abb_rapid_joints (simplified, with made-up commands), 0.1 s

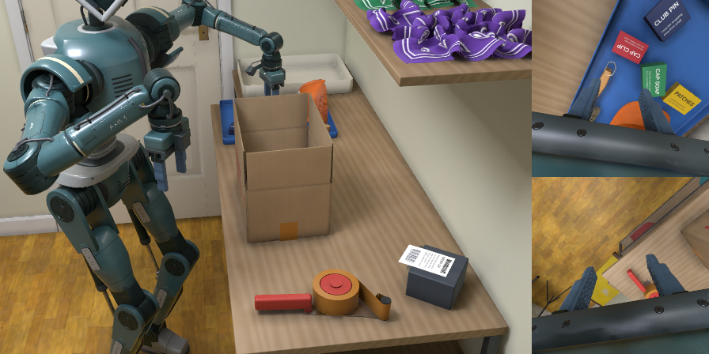R joints 80 62 -56 109 94 -115 46, 410 -312 1128, 1 0 -100, -1 100 0, 70. L joints 101 101 -115 107 84 -78 52, 299 519 928, -1 0 -100, -71 71 1, 54. Torso joints 447. Base. Camera 1046 -1283 1828, -34 78 -53, 92 39 -1
T_ROB_R: MoveAbsJ [80.4,62.2,-56.2,109.2,94.1,-115.0,45.9], v10, fine, tool0;
T_ROB_R: g_MoveTo 69.8;
T_ROB_L: MoveAbsJ [101.1,101.2,-115.3,107.4,83.6,-77.6,52.3], v10, fine, tool0;
T_ROB_L: g_MoveTo 54.1;
Set_torso [447.3];
Set_base [0.0,0.0,0.0];

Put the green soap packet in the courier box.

T_ROB_L: MoveAbsJ [99.7,106.1,-116.7,101.9,83.3,-74.4,56.4], v400, fine, tool0;
Set_base [0.1,0.0,0.0];
